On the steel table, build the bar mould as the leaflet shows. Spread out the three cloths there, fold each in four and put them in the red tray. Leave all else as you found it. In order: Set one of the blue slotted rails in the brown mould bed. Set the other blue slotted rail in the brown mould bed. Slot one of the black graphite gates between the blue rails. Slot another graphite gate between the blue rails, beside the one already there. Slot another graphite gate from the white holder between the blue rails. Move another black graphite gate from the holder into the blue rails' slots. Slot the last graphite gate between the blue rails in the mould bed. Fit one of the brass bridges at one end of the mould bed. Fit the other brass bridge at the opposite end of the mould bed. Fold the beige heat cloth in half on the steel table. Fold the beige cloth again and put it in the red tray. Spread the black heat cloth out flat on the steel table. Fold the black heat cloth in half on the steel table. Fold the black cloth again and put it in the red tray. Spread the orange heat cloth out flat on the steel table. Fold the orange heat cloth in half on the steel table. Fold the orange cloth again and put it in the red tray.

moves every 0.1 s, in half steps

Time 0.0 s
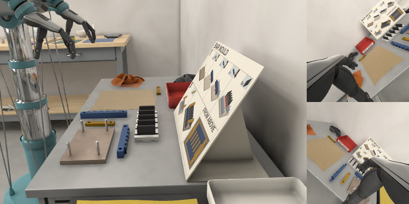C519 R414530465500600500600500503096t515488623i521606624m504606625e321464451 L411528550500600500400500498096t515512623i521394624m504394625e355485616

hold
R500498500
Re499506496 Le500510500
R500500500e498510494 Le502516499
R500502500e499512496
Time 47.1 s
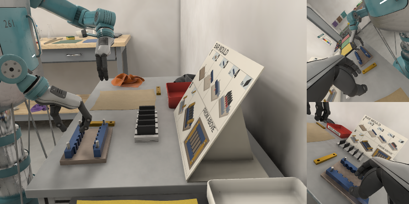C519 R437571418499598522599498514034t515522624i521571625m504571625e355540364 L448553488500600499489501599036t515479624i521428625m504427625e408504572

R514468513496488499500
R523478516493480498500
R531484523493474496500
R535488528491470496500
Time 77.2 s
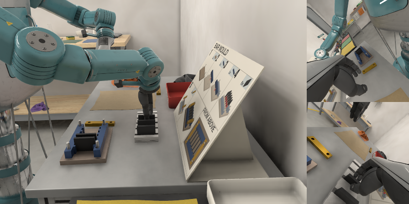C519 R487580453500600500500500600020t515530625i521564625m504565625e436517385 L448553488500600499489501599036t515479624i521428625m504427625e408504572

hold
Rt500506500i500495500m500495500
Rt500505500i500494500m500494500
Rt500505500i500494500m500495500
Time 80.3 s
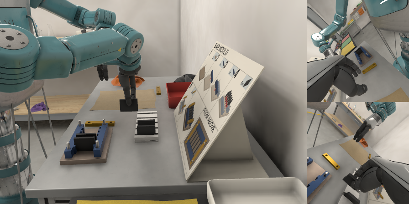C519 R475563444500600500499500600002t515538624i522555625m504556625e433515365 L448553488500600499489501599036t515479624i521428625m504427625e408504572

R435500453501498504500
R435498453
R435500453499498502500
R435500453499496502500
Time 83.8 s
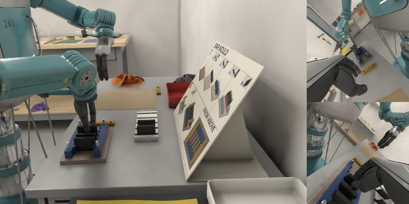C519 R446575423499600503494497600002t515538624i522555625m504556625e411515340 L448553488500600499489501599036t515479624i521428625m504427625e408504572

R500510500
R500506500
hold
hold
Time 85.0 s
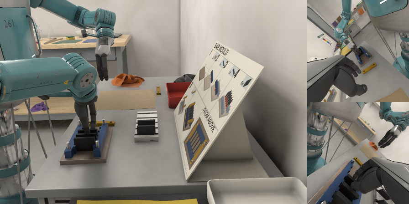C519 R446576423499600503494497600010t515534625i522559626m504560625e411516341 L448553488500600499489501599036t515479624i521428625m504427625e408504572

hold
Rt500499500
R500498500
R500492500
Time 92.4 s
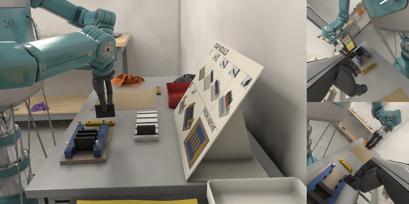C519 R456563433499600501497499600003t515537624i521555626m503556625e421515349 L448553488500600499489501599036t515479624i521428625m504427625e408504572

R445510482
R461514486501498502500
R475520492
R488524495
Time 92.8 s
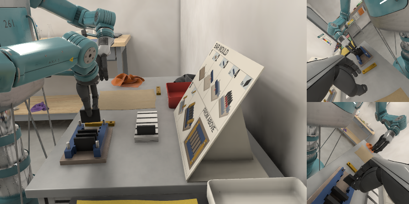C519 R447566430499600502496498600003t515537624i521555626m503556625e416515343 L448553488500600499489501599036t515479624i521428625m504427625e408504572

R495526495
R497522497
R497516497
R498510499
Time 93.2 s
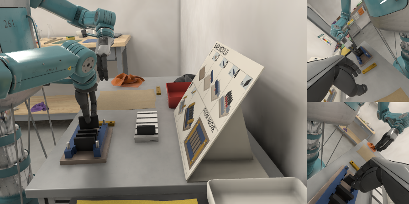C519 R446570429498600502496498600003t515537624i521555626m503556625e414516343 L448553488500600499489501599036t515479624i521428625m504427625e408504572

hold
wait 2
R500500500
R501502502498500501500
R501504502496500501500
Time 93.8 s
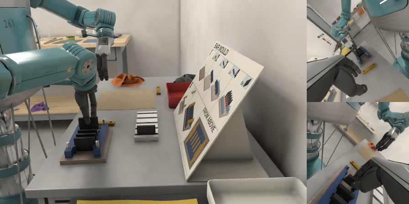C519 R445571429498600501496499600003t515537624i521555626m503556625e414516343 L448553488500600499489501599036t515479624i521428625m504427625e408504572

R501504502496502501500
R500504500496502501500
R498506501
R500506500498500501500
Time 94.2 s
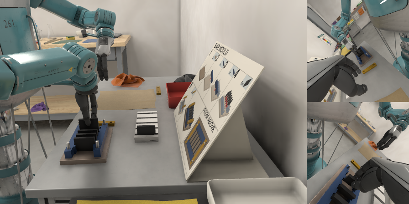C519 R445572429498600499497501600003t515537624i521555626m503556625e415517344 L448553488500600499489501599036t515479624i521428625m504427625e408504572

R501506502
R501506502
R500506500
R499506498
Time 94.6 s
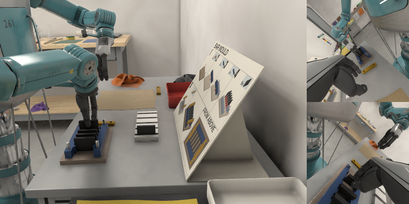C519 R445573429497600498496502600003t515537624i521555626m503556625e415517345 L448553488500600499489501599036t515479624i521428625m504427625e408504572

R500508500
R500510500t502519493i499486494m501495498
R500510500
R500510500
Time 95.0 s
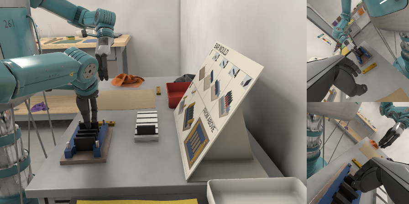C519 R445575429498600498497502600003t515537624i521555626m504556625e414518345 L448553488500600499489501599036t515479624i521428625m504427625e408504572

R500510500
hold
hold
hold
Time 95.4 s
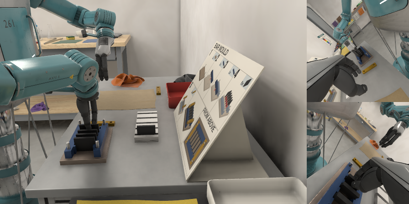C519 R445577429498600498497502600002t515537624i521555626m504556625e414518345 L448553488500600499489501599036t515479624i521428625m504427625e408504572

R501500502t501510497i500493497m500498499
R499500504t500501500i500499500m500499500
Rt500499500i500501500m500501500
Rt500499500i500501500m500502500
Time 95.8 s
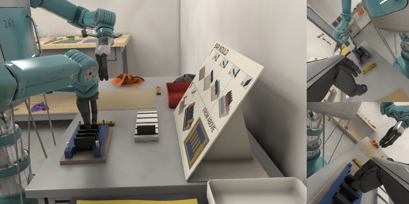C519 R445577430498600498497502600006t515535625i521556626m504557625e414518346 L448553488500600499489501599036t515479624i521428625m504427625e408504572

Rt500498500i500502500m500503500
Rt500498500i500503500m500503500
Rt500497500i499503500
hold
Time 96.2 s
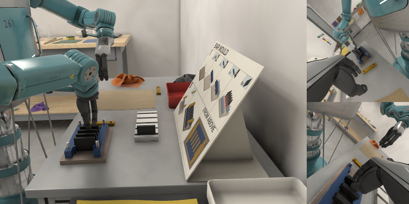C519 R445577430498600498497502600012t515533625i520559626m504560625e414518346 L448553488500600499489501599036t515479624i521428625m504427625e408504572

Ri500502500
Rt500500499i501502499m500501500
hold
R500496500
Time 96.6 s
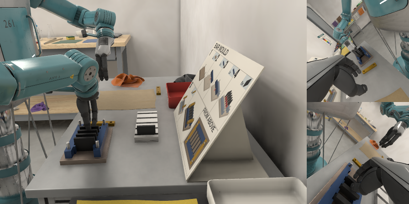C519 R445577430498600498497502600013t515532624i521561625m504561625e414518346 L448553488500600499489501599036t515479624i521428625m504427625e408504572

R500490500
R502480499
R504472499
R513468501
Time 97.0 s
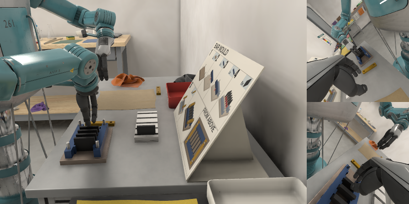C519 R446572430498600498496502600013t515532624i521561625m504561625e415517345 L448553488500600499489501599036t515479624i521428625m504427625e408504572

R523468502500502500500
R542474501502504499500
R561482502
R573488503501502498500
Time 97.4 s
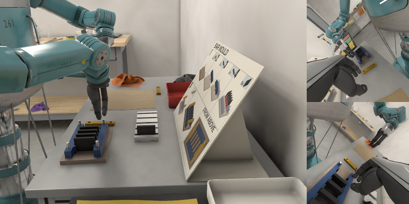C519 R456567430498600499498501600013t515532624i521561625m504561625e419515347 L448553488500600499489501599036t515479624i521428625m504427625e408504572

R580492505501504498500
R584500504501504498500
R584506504
R582514503
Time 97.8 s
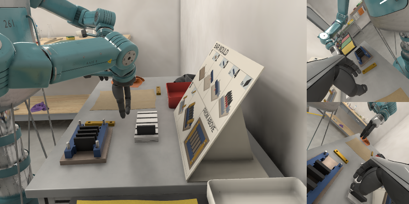C519 R474567431499600500500500600013t515532624i521561625m504561625e426515355 L448553488500600499489501599036t515479624i521428625m504427625e408504572

R577518502
R563522502
R549522503
R532524502
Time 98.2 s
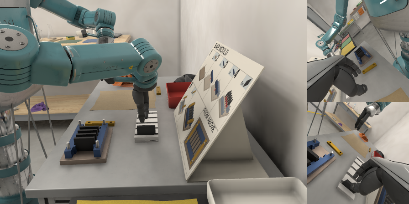C519 R486572431499600500500500600013t515532624i521561625m504561625e432515365 L448553488500600499489501599036t515479624i521428625m504427625e408504572

R519522501
R509518502
R503512503
hold
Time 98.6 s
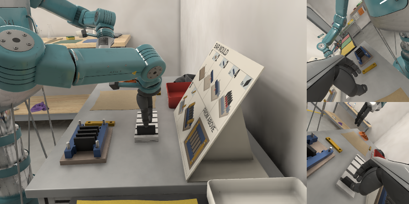C519 R488575432499600500500500600013t515532624i521561625m504561625e433515369 L448553488500600499489501599036t515479624i521428625m504427625e408504572

hold
hold
R499502498t500497500i500503500m500504500
R500506500
R500510500m500503500
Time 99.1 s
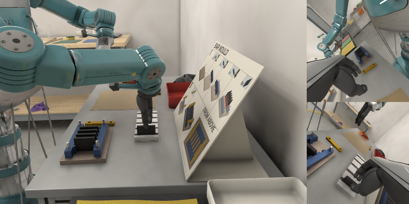C519 R488576432499600500500500600019t514530624i521564625m504564625e433516369 L448553488500600499489501599036t515479624i521428625m504427625e408504572

R500514500499500498500
R500516500
R500514500
R500512500
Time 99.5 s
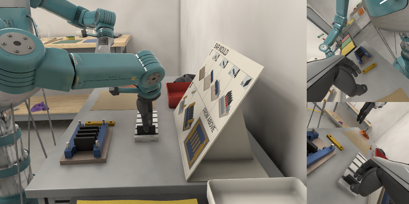C519 R488579432500600500500500600019t515530624i521564625m504564625e433517370 L448553488500600499489501599036t515479624i521428625m504427625e408504572

R500508500
hold
hold
R500500500
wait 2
Rt501504500i500496500m500495500
hold
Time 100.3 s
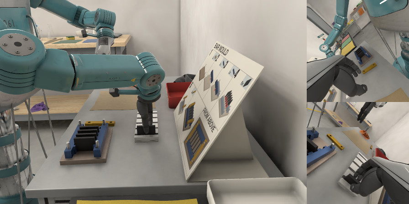C519 R488580432500600500500500600018t515530624i521564625m504564625e433517370 L448553488500600499489501599036t515479624i521428625m504427625e408504572

Ri500496500m500495500
Rt500503500i500496500m500495500
Rt500503500i500496500m500495500
Ri500495500m500495500
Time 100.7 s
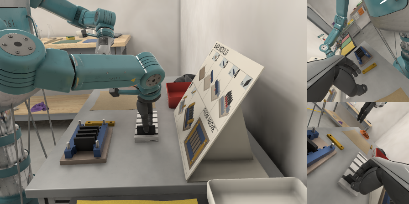C519 R488580432500600500500500600008t515535624i521558625m504557625e433517370 L448553488500600499489501599036t515479624i521428625m504427625e408504572

Rt500503500i500495500m500495500
Rt500499500i500495500m500500499
Rt500501500i500499500m500499499
Rt501508497i500496498m500497498
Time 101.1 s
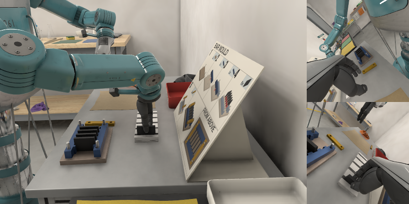C519 R488580432500600500500500600006t515534624i521554626m504555625e433517370 L448553488500600499489501599036t515479624i521428625m504427625e408504572

Rt501516495i499493496m500494498
Rt502519493i499490495m500493497
hold
Ri499490496m501493497
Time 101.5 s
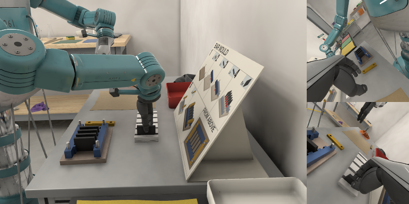C519 R488580432500600500500500600003t515536624i521554625m503555625e433517370 L448553488500600499489501599036t515479624i521428625m504427625e408504572

Rt502516494
hold
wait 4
R500498500
R500492500
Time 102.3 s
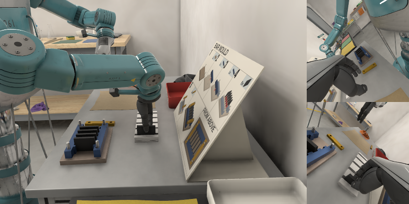C519 R488580432500600500500500600003t515537624i521554625m504555625e433517370 L448553488500600499489501599036t515479624i521428625m504427625e408504572

R500484500
R500478500
R500470500e504484484
R498462499
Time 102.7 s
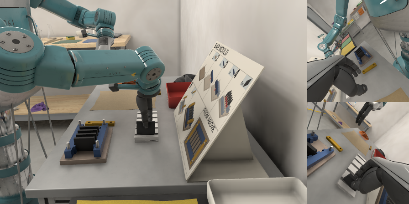C519 R488575432500600500500500600002t516537624i521555625m504554625e433515368 L448553488500600499489501599036t515479624i521428625m504427625e408504572

R494454500
R488452501
R480456501
R466466503
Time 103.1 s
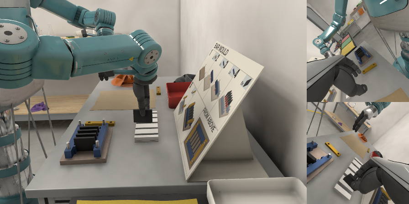C519 R485566432500600500500500600002t516537624i521555625m504554625e433512363 L448553488500600499489501599036t515479624i521428625m504427625e408504572

R448480506501498502500
R434490508
R425496508501498502500
R422500509501498502500
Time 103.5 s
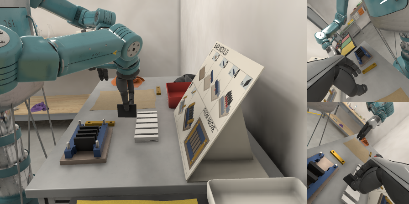C519 R472563433500600500499500600002t516537624i521555625m504554625e428513356 L448553488500600499489501599036t515479624i521428625m504427625e408504572

R420500509501496502500t500516494m500493496
R420500509
R424502508501498504500e477502475
R429504507501498504500
